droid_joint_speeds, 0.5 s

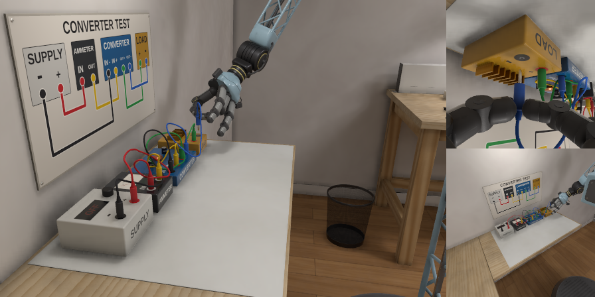R joints 60 83 33 100 52 22 114, 689 -124 100, 47 64 -61, -80 60 0, 5, tips 0 -17 158, 30 94 177, 0 12 161, -30 93 177. Torso joints 845. Camera 333 932 408, 24 -91 -35, -97 -26 0

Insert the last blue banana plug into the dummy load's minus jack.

[0.01, 0.06, -0.01, -0.05, -0.01, 0.06, -0.02, 1.00, 0.000, 0.000, 0.000, 0.000, 0.000, 0.000, 0.000, 0.000, 0.000, 0.000, 0.000, 0.000, 0.000]
